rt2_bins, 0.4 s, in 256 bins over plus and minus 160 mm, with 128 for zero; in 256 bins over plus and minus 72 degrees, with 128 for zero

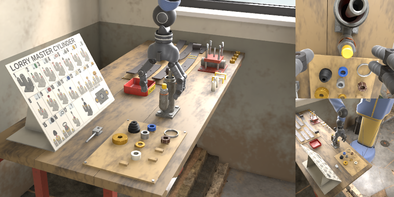R 752 -96 119, -1 -2 -100, -94 34 0, 100, tips 0 -67 177, 15 56 178, -15 55 178. Base. Camera 775 1106 629, 2 -91 -41, -100 -3 2

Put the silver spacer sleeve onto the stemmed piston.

0 139 157 117 128 129 130 142 128 138 128 128 116 128 128 116 128 128 128 128
